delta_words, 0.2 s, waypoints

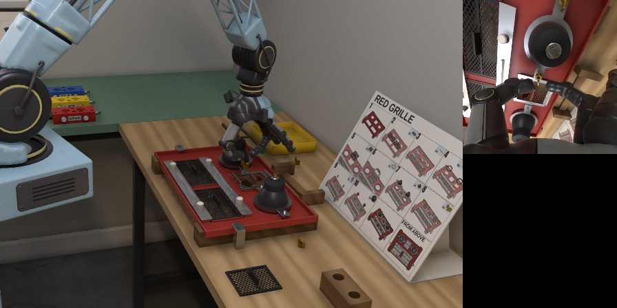R 84 682 1513, 1 100 0, 82 -1 57, 20, tips 0 -23 158, 30 124 157, 0 21 161, -30 125 157. Camera 728, 3 41 91, 100 -6 0

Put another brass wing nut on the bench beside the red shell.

R left 1 down 17 tipaway 0 open 1t500500500i500500500m500500500r500500500
